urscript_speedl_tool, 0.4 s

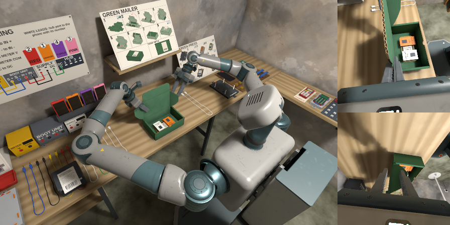R 56 803 950, -40 85 -35, 62 -3 -78, 40. L -119 813 822, 43 85 30, 61 -3 -79, 2. Base. Camera 951, 2 71 70, 100 -2 0

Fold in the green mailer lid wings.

speedl(in_tool([-0.072, 0.008, 0.046, 0.00, 0.02, 0.00]), a=5) # right
rq_move(167) # right
speedl(in_tool([0.000, 0.000, 0.000, 0.00, 0.00, 0.00]), a=5) # left
rq_move(254) # left
set_base([0.000, 0.000, 0.000])
